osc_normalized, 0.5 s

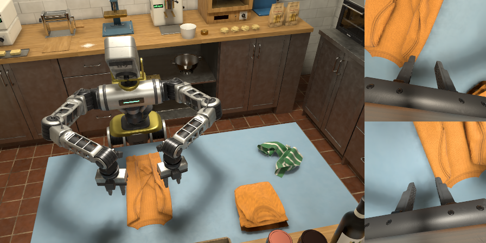R 514 -99 951, -9 4 -99, 20 98 2, 42. L 511 124 951, -9 -3 -99, -20 98 -1, 42. Base. Camera 1356 33 1932, -78 13 -62, 18 98 -2

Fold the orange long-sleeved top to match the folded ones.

[0.097, 0.020, -0.079, 0.002, 0.076, -0.546, 0.25, 0.112, -0.018, -0.069, -0.007, 0.083, 0.546, 0.24, 0.000, 0.000, 0.000]
